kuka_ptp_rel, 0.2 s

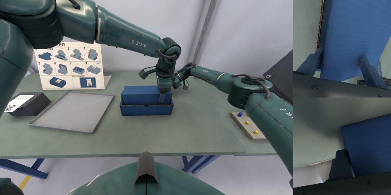R joints 85 19 -103 35 -25 78 -91, 612 -86 42, -12 81 -58, -99 -10 7, 0. L joints 124 -5 -121 79 -59 65 -18, 483 -67 111, 21 1 -98, 98 2 21, 75. Torso joints 252. Base. Head 0 41. Camera 113 0 407, 75 0 -66, 0 -100 0

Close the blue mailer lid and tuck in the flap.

R: PTP_REL {A1 0.07, A2 0.13, A3 -0.01, A4 0.30, A5 -0.02, A6 -0.14, A7 0.08}
L: PTP_REL {A1 0.79, A2 0.31, A3 0.04, A4 2.82, A5 -0.37, A6 -1.05, A7 2.04}
L: GRIP(93.6)
